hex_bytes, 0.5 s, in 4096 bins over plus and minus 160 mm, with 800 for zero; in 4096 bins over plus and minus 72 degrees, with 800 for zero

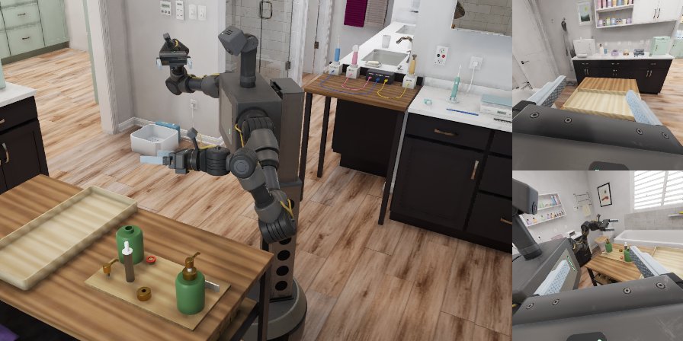R -308 594 1974, 24 7 -97, -97 0 -24, 110. L -290 691 1349, -97 7 23, 24 30 93, 110. Base. Camera 1078, 2 48 88, 100 -4 0

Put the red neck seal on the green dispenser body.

8008008008008008000007FA7FE7F98008008000009508349FC
